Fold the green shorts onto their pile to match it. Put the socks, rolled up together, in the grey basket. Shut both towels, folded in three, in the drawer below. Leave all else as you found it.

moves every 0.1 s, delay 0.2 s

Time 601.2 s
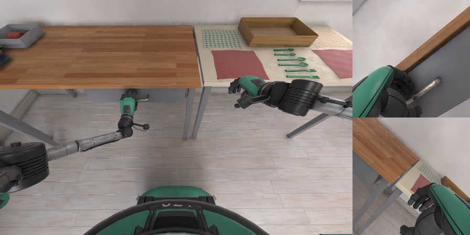C557 R554590333495597525483474595044t515518625i521576626m504576626r487577622l472578609e627534245 L443638372500551586500586449038t515479624i521425626m504427626r487428622l473426609e407578268 E500549

L500494490
Rt500497500i500503500m500504500r500503500l500503500 L500492487
L500491485
Rt501496500i500503500m500503500r500503500l500503500 L500490483t500501500m500499500r500499500l500499500
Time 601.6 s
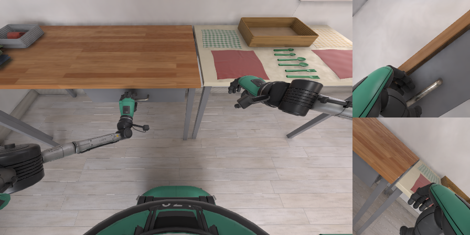C557 R554590333495597525483474595047t514516625i521578626m504578626r487579622l472581609e627534245 L443636369500551586500586449036t515479624i521427625m504427626r487428622l473426609e403577266 E500549

Ri500503500m500502500r500503500 L500490483
Rt500496500i500503500m500503500r500503500l500503500 L500489483499500500500t500505500i500496500m500496500r500495500l500495500
Rt500495500i500504500m500504500r500505500l500504500 L500489484498500500500m500496500
Rt500496500 L500488484498500500500i500496500
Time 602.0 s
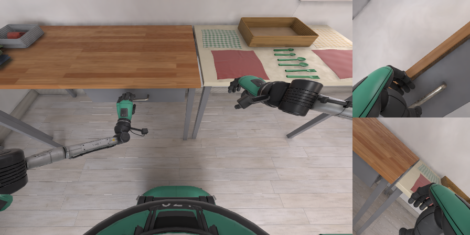C557 R554590333495597525483474595055t515512625i521582626m504582626r487582622l472584609e627534245 L443632362500551586500586449037t515479624i521427625m504427626r487427622l473425609e397574261 E500549

Rt500494500i500506500m500506500r500506500l501503500 L500488484498500500500t500505500i500495500m500495500r500495500l500495500
Rt500497500i500504500m500504500r500503500l500503500 L500488484498500500500t500503500m500497500r500497500l500497500e487488494
Rt500494500i500506500m500506500r500506500l500506499 L500488484497500500500t500507500i500493500m500493500r500492500l500495500
Rt500496500r500504500l500504499 L500488485497500500500t500503500i500498500m500498500r500497500l500498500
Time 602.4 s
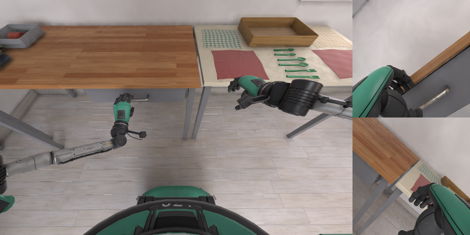C557 R554590333495597525483474595066t515506625i521587626m504587626r487588622l473589609e627534245 L443627355499554584500584446049t515485624i521421625m504421626r487421622l473418610e391570257 E500549

Rt500493500i500506500m500506500r500506500l500505498 L499489484496500500500t500507500i500493500m500493500r500493500l500493499
Rt500496500 L499489484494500500500t500503500i500498500m500498500r500498500l500497500
Rt500494500i500506500m500506500r500506500l500505498 L498489484494500500500t500507500i500493500m500492500r500493500l500496500
Rt500496500 L498489484494500500500t500503500i500498500m500497500r500498500l500498500
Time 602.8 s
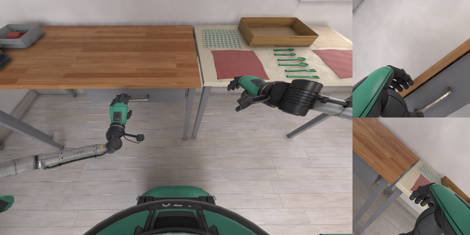C557 R554590333495597525483474595079t515500625i521593626m504593626r487594622l472595607e627534245 L443622347499559581500581441061t515491624i521415625m504415626r487414622l473413609e385564254 E500549

Rt500494500i500505500m500506500r500506500l500504498 L497489483494500500500t500507500i500493500m500493500r500493500l500494498
Ri500504500l500504498 L497490484494500500500t501503500i500497500m500497500r500497499l500496499
Rt500496499i500504499m500505499r500505500 L497491485495500499500t501508500i500492500m500492500r500492499l499493497
Rt500497499i500503499m500504500r500504500l499503498 L497493488496500500500t500504500i500497500m500497500r500497500l500497499
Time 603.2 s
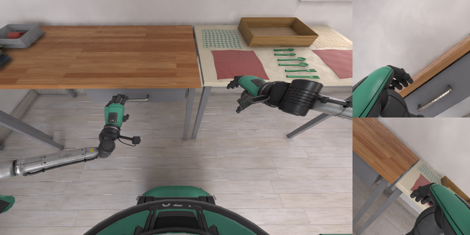C557 R554590333495597525483474595092t515493625i521600626m504600626r487600622l473599605e627534245 L442618340499566575500575434073t515497625i521409625m504409626r487409622l473408608e381558249 E500549

L498495491497500500500t500508500i500492500m500492500r500492500l500494497
L499496494498500500500t500509499i500492499m500491499r500491500l500493497
hold
Li500496499
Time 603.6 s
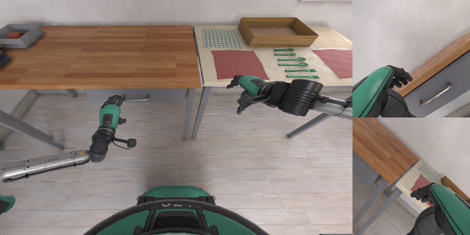C557 R554590333495597525483474595096t515490624i521601626m503604626r487605622l472600604e627534245 L441615335499570571500571430088t515505625i521401625m504402626r487401622l473402605e378555246 E500549

Li500498500m500499500
hold
hold
hold
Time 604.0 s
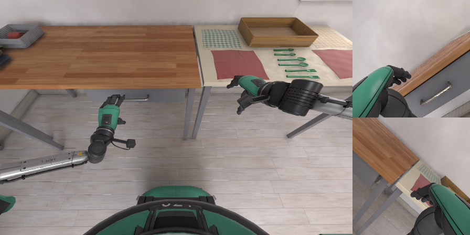C557 R554590333495597525483474595096t515490623i521601626m503605626r487605622l472600605e627534245 L441615335499571571500571429096t515511624i521395624m504396625r487395621l473398604e378554246 E500549

hold
hold
hold
hold
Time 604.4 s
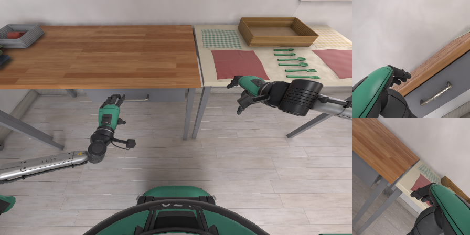C557 R554590333495597525483474595096t515490623i521601626m503605626r487605622l472600605e627534245 L441615335499571571500571429096t515511624i521396625m504396625r487395621l473398604e378555246 E500549

hold
hold
hold
hold
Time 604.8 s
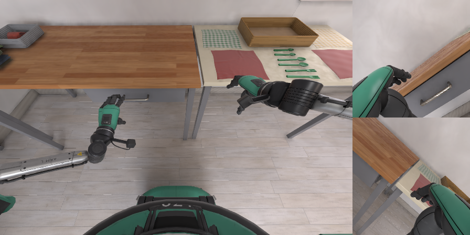C557 R554590333495597525483474595096t515490623i521601626m503605626r487605622l472600605e627534245 L441615335499571571500571429096t515511624i521396625m504396625r487395621l473398604e378555246 E500549

done
